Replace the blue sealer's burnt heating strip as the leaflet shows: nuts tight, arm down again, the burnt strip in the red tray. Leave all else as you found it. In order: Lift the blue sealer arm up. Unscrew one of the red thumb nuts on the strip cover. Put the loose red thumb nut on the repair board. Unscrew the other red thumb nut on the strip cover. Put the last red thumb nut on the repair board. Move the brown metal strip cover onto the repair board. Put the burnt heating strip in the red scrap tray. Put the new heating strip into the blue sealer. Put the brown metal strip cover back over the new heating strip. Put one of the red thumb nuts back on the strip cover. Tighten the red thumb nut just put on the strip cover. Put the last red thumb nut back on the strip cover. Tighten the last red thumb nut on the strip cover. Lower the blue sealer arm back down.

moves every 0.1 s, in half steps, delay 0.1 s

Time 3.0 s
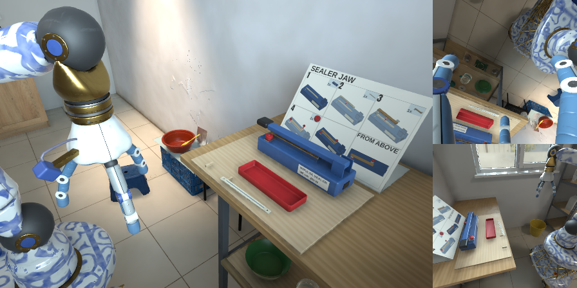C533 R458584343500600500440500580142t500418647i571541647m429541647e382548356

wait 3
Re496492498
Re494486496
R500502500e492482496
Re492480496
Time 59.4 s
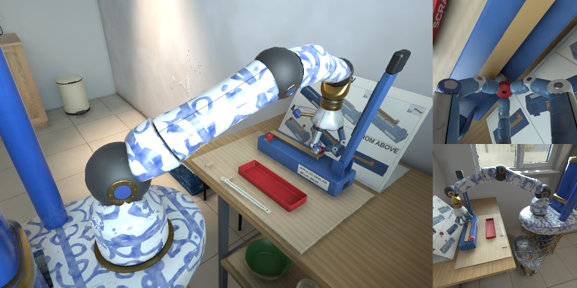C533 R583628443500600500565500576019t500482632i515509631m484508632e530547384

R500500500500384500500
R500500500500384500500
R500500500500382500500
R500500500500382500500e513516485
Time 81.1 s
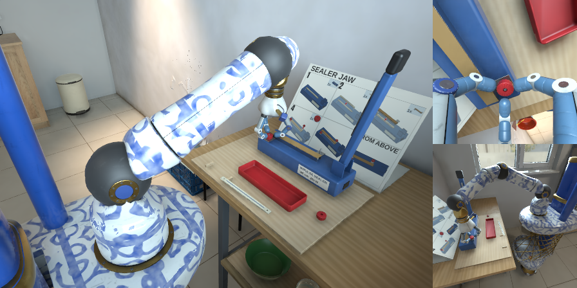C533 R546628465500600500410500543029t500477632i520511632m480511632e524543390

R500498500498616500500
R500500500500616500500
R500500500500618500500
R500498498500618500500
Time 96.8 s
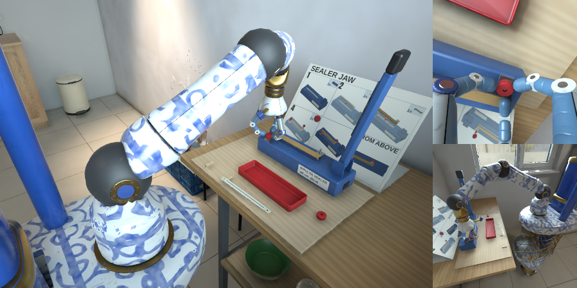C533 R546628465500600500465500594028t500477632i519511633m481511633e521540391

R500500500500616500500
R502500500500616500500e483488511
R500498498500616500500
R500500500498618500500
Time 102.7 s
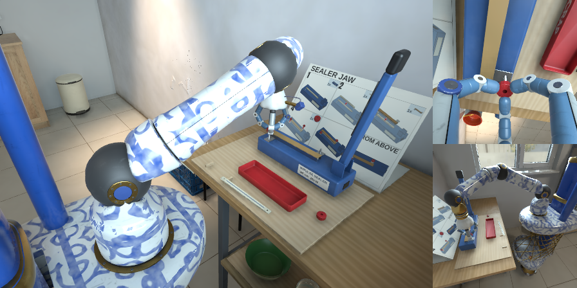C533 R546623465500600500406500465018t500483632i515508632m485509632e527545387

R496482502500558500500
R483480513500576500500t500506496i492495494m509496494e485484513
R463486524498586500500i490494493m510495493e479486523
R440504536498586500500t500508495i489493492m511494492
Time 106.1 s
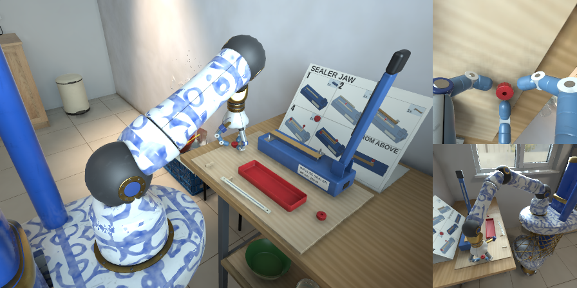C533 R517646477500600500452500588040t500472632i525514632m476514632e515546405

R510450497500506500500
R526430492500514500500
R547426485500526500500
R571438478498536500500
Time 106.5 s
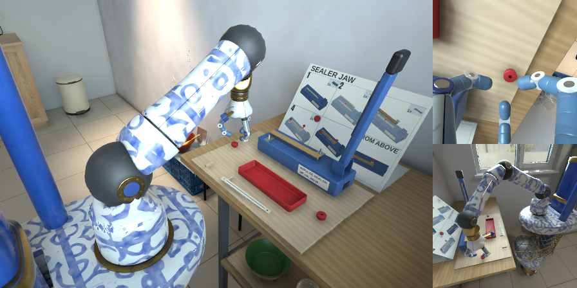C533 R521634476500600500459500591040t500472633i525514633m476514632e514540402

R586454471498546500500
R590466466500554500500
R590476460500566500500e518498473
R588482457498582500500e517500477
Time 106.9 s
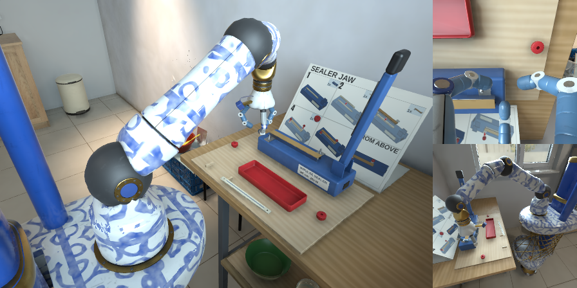C533 R539624469500600500496500600040t500472633i525514633m476514632e516536396

R585488455498592500500e513500481
R587490453500596498500e513502483
R579494455500586498500
R566496464500570500500
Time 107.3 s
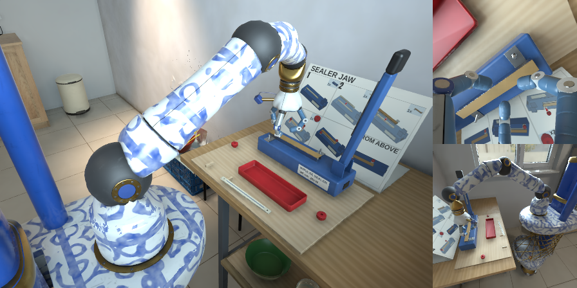C533 R558622459500600500560500580040t500472633i525514633m476514632e519537392

R543496477500546500500
R519498489500520500500
hold
hold
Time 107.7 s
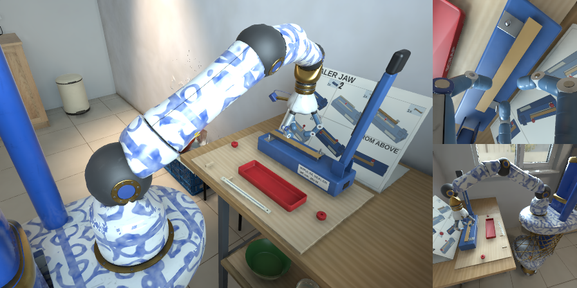C533 R566621455499600500580500560040t500472633i525514633m476514632e521538390

hold
hold
R500518500t500498500i502501500m498501500
R500536500t500497500i502502500m497502500
R502536500
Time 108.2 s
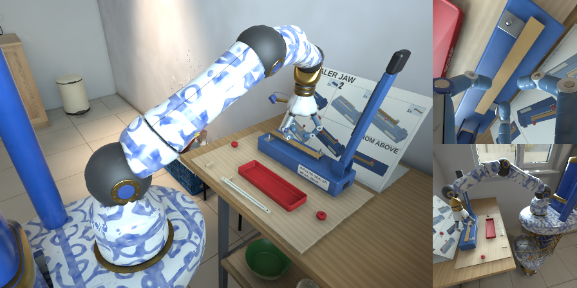C533 R566624455499600500580500560042t500471633i525514633m475514632e521539390

R502528498i501501500
R500524498
R498524500
R498514500
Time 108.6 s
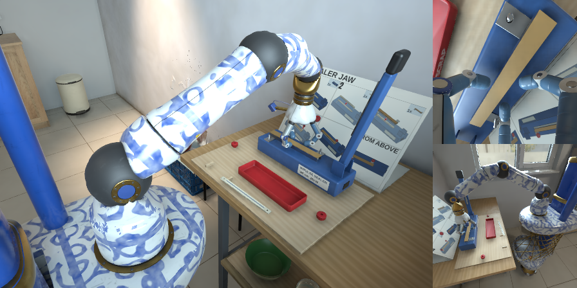C533 R566630455499600500580500560046t500469633i527516633m473516632e523541391

R500504500
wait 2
Rt500502500i497498500m502499500
Rt500507500i495497500m504498500
Rt500509500m504498500
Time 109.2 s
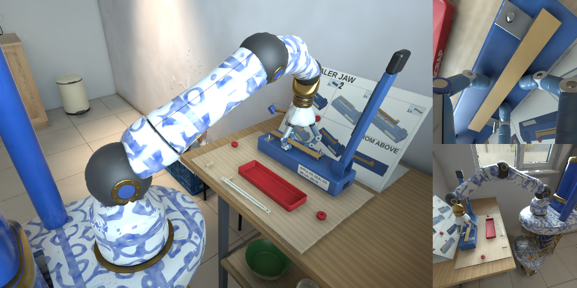C533 R566632455500600500580500560045t500469633i526515633m473516632e523542391

Rt500506500i495497500m504498500
Rt500501500m504498500
Rt500498500m504498501
Rt500500499i498498498m501499499
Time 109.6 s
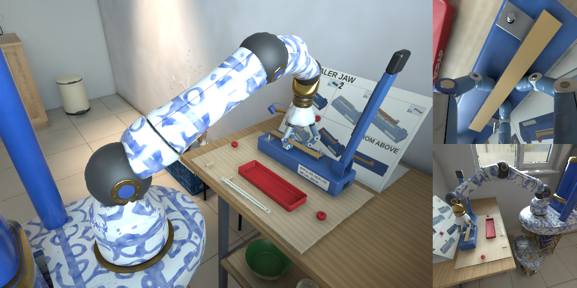C533 R566632455500600500580500560033t500476633i521512633m478513632e523542391

Rt500502498i497498497m502499498
R500498500i497498498m501499498
R500490500t500503499i497498499m502498499
R500482500
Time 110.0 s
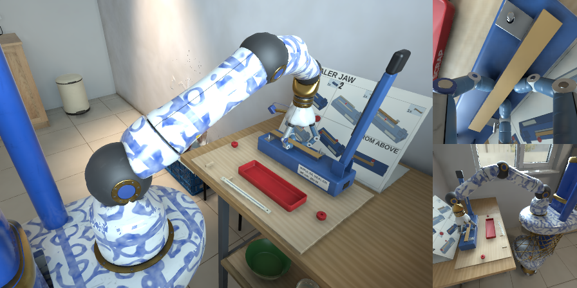C533 R566631455500600500580500560030t500475632i518511631m480512631e523542391

R500480500t500503499
R500480500
R500478500i499497500
R500476500
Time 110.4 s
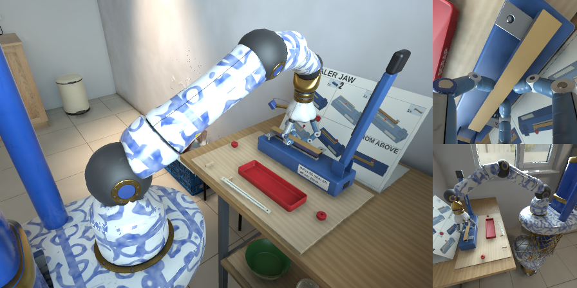C533 R566627455500600500580500560029t500476632i518511632m481512631e522540391

R500484500
hold
hold
R489476491500496500500
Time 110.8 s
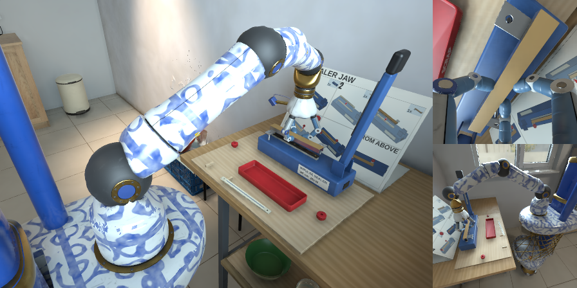C533 R566625455500600500580500560029t500476632i518511632m481512631e521539391

R475452480500492500500
R452442465500484500500
R433448458500474500500e467428446
R418464463498468500500e465436452
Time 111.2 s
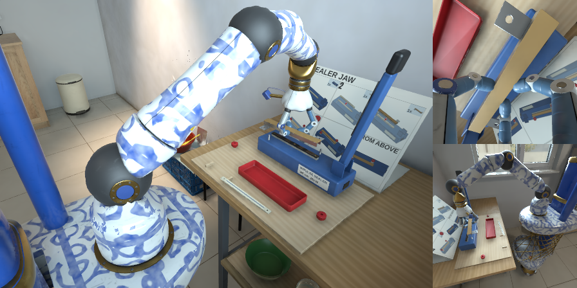C533 R558615450500600501574499567029t500476632i518511633m481512631e518530385

R409484480498468502500
R406510504498468502500
R407530522498468502500
R412542533500470502500
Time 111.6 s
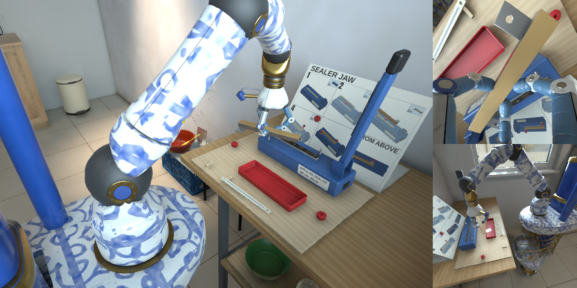C533 R539614447501600500555500583029t500476632i518511633m481512631e510519379

R416546537500472502500
R418548539500472502500
R420550541500472500500
R426554537500474500500
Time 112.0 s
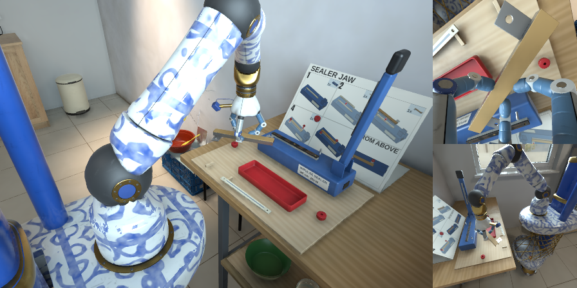C533 R521625456500600500536500593029t500476632i518511633m481512631e508521386

R434558532500476502500
R455566521502484502500e508534538
R477568509502494500500e512536529
R492554502
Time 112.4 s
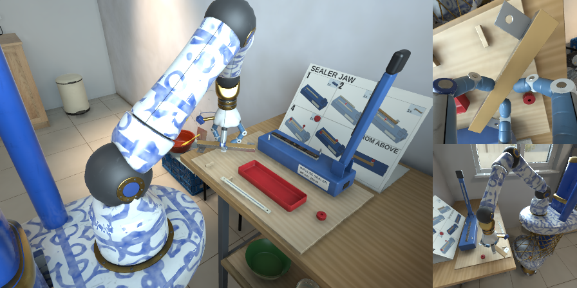C533 R509639462500600499522501598029t500476632i518511633m481512631e508527396

R498536500
R500524500
R500518498
R500510500
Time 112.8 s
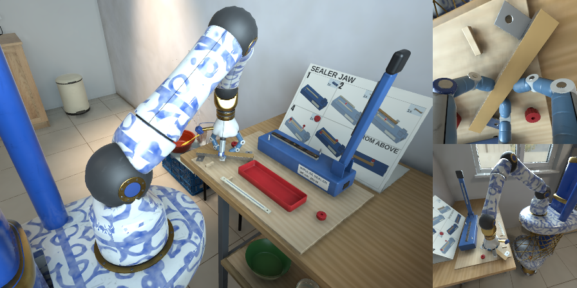C533 R508647462500600500522500598029t500476632i518511633m481512631e509532399

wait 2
Rt500502499i500498499m500499500
Rt500500501i500500501m500500501
Rt500499500i501501500m499501500
Rt500498500i502501500m498501500
Rt500498500i503501500m497501500
Rt500497500i503501500m497501500
Rt500496500i507503500m496502500
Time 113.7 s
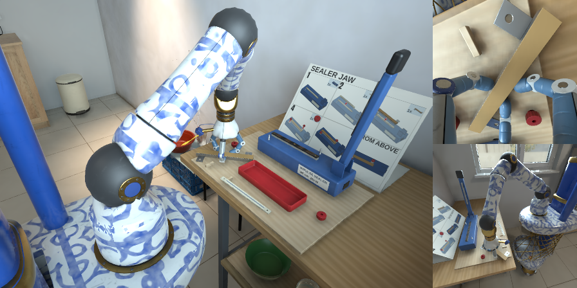C533 R508647462500600500522500598032t500473632i519512632m479513631e509532400

Rt500497500m496502501
hold
Rm498501501
hold
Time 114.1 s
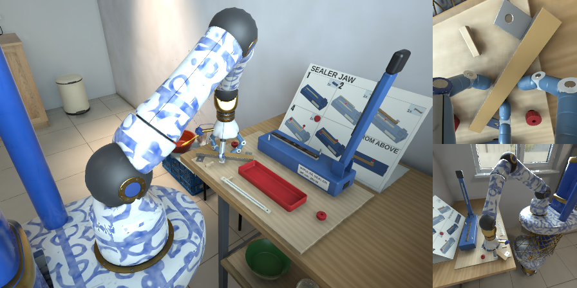C533 R508647462500600500522500597043t500470632i525515632m475515632e509532400

hold
R500494500
R500484500
R500468498
R500452500
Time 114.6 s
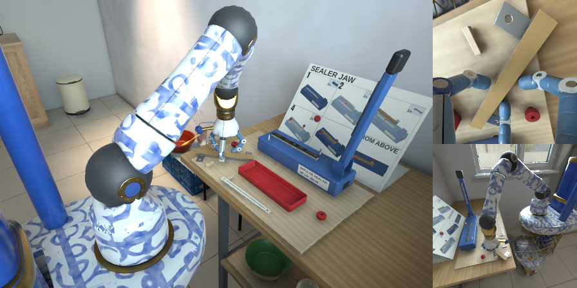C533 R508645462500600500522500597044t500470632i526515632m475515633e509532399

R500444500
R502446500
R500460500
hold
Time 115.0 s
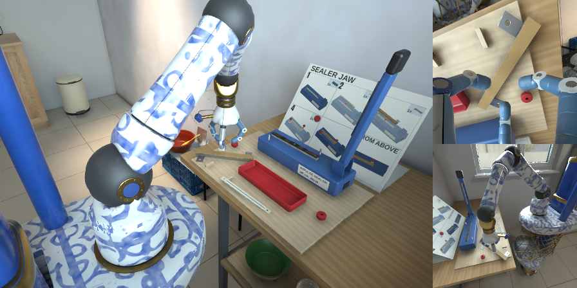C533 R508634462500600500522500598044t500470632i526515632m475515633e507526395

R500496500
hold
hold
Rt500498502i502501502m498501502
Rt500488510i512506510m488506510
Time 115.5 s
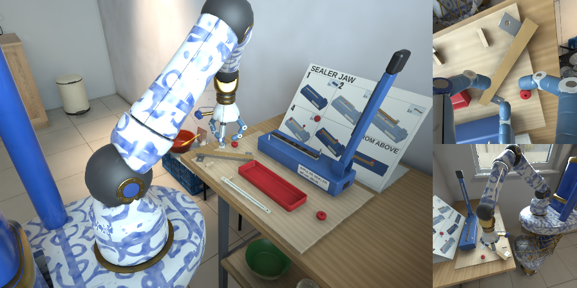C533 R508632462500600500522500597044t500470632i526515632m475515633e506525394

Rt500469515i528516515m472516515
Rt500457511i536521511m464521511
Rt500467504i531518504m468518504
Rt500479499i519511499m481511499
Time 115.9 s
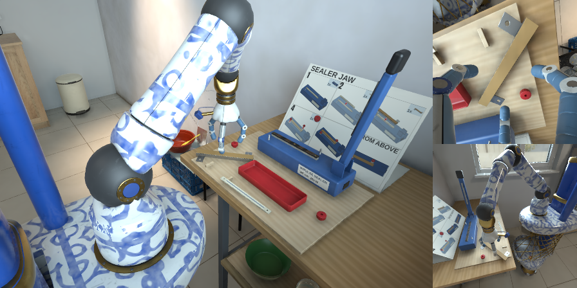C533 R508632462500600500522500597104t500439648i552530648m448530648e506525394

hold
Rt500496499
hold
R516492497500506500500t500507500i495497500m504498500
